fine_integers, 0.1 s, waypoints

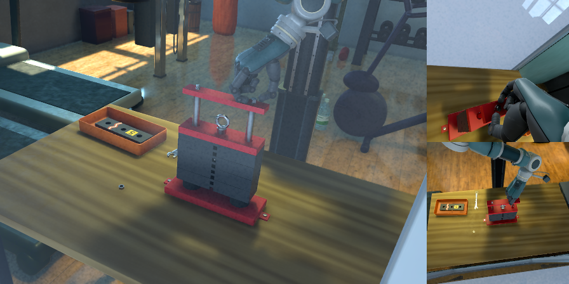R 477 15 1077, -1 0 -100, 72 -69 0, 12, tips 17 28 106, 17 66 108, 6 44 74, -10 40 66, -21 39 60. Base. Camera 1184 241 1395, -80 -35 -49, -44 90 7
47709,1503,107683,-28881,-12339,92,1191,1727,2804,10632,1750,6623,10798,638,4367,7369,-980,3984,6565,-2108,3909,5953,0,0,0

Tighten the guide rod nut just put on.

47863,1483,107696,-26776,-16423,79,1255,1774,2764,10666,1817,6661,10778,638,4349,7291,-985,3973,6559,-2157,3939,5943,-1,-4,-1
